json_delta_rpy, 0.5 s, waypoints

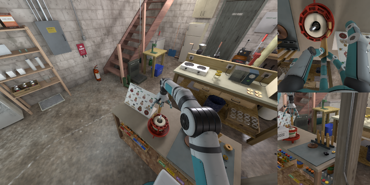R 574 463 303, 0 -1 -100, 75 66 0, 9, tips 0 -10 147, 90 -29 145, 8 12 146, -8 11 146, -89 -29 145. Base. Camera 7 245 954, 57 49 -66, 65 -76 0

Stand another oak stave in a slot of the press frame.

{"arm": {"position": {"x": -0.7, "y": -0.3, "z": -56.3}, "rotation": {"roll": -0.4, "pitch": 0.4, "yaw": 0.0}, "grip": 0.00, "thumb": {"thumb_x": 0.0, "thumb_y": 11.2, "thumb_z": -6.4}, "index": {"index_x": -0.3, "index_y": 0.2, "index_z": 0.2}, "middle": {"middle_x": -2.0, "middle_y": -8.0, "middle_z": -4.0}, "ring": {"ring_x": 3.4, "ring_y": -9.6, "ring_z": -5.0}, "little": {"little_x": -0.8, "little_y": 0.1, "little_z": 0.1}}, "base": {"forward": 0.0, "left": -0.1, "turn_left": 0.0}}
